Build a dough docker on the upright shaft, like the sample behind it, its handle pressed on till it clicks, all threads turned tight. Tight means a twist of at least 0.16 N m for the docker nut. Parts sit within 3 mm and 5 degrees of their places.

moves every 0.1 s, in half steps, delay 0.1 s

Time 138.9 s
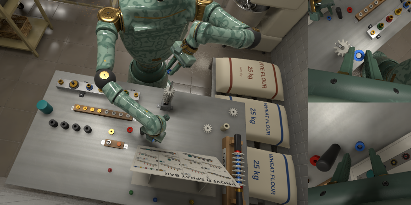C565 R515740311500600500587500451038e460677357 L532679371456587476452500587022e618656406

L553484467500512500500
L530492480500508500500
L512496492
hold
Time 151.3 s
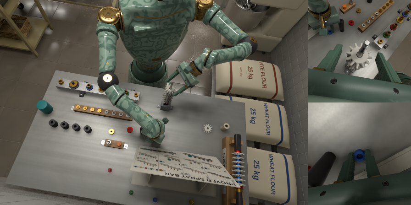C565 R516752311500600500587500451022e462683358 L533697361435571471459500591070e628677413

R501478502e493496499 L514492507
R500456504 L533486514500498500500
R504430514500506500500 L560490511500492500500
R504408524500514500500 L579502500500486500500
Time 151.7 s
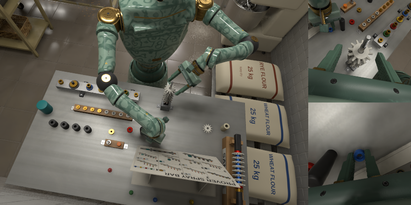C565 R516747311500600500587499451022e461682358 L537695362436571470458500591070e630676415

R508402538500520500500 L581526479500476500500e538504551
R509404549502524499500 L573548458500470500500
R510408557502530499500 L569560449500466500500
R510412561502534499500 L569562448499466498500
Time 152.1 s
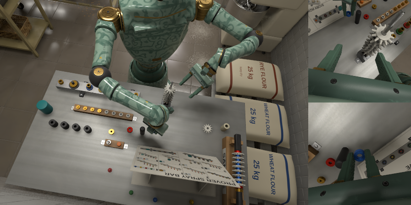C565 R517727319501600499579499439022e455671357 L553700358441570460444500583070e638678426

R512412567503534501500 L570560447501466497500
R513414569503536501500e493466503 L571560449500464500500
R514416570500538500500 L571560449500464500500
R514416570500538500500 L571562449500464500500
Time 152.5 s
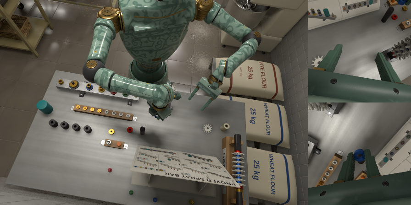C565 R520708333501600499561499421022e451662358 L568714346453571447425500566070e640684430

R512414571503536501500 L569560449499464498500
R512416571503536501500 L568562450499466498500
R514418570502536499500 L566564451500468500500
R515422568502536499500 L560564458500470500500
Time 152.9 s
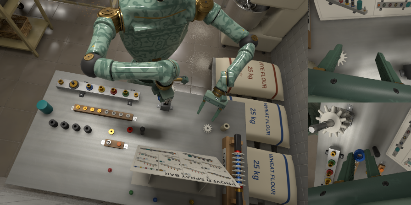C565 R522690347500600499537499407022e452653359 L584727335469571437411500545070e639690431

R511436554500528500500 L541554473497478499500
R506456539501520502500 L518542487497488499500
R503476521 L505524496
hold
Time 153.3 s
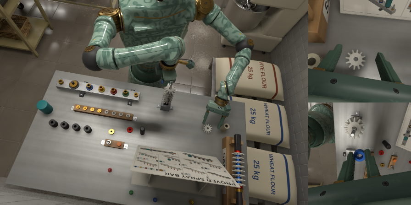C565 R524677359500600499517499401022e455645361 L593739329479571433405500530070e637696430

hold
hold
R520500504 L498514501
R540502506 L498530501
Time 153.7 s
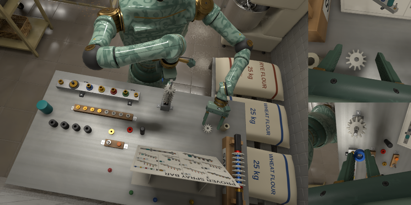C565 R524676360500600500516500401022e456644361 L593740328479571432404500530070e636696430

R547508507e543510498 L501538502e495510502
R540512506499500498500 L501538502e494512501
R522518505 L499532503
R506526504 L497526503
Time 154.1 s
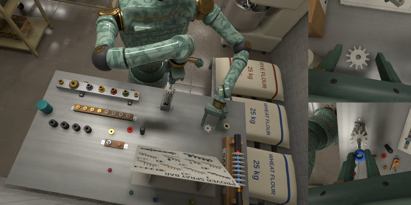C565 R533678361500600500516500401022e464646361 L593748328479571432404500529070e635699430

R499546503 L498514501
R498564501
R498564501
R498552501
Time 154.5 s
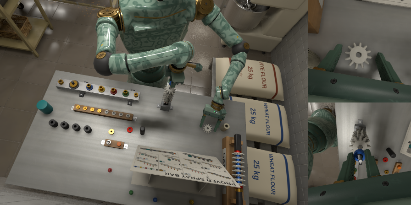C565 R534686361500600499516499401022e464653359 L593752329479571432404500530070e634701430

R501528502
R501508502
L501498502
hold
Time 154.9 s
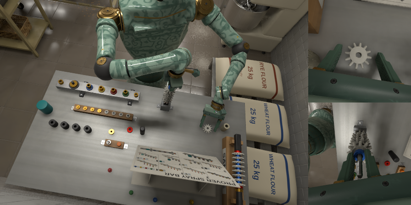C565 R534695361500600500516500401022e464658358 L593752329479571432404500529070e634701430

hold
hold
R498498501500500500517 L498498501500500500460
L498498501500500500460
L500498500500500500460
